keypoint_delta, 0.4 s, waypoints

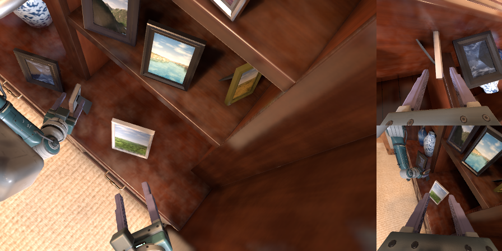R -6 597 39, -19 64 74, 89 -20 41, 45. L -219 944 361, 11 56 82, -95 -19 26, 50. Camera 1048, 16 94 29, 99 -17 0

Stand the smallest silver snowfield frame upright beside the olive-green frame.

R502501501496499498496500500 L500503504538510490462494510
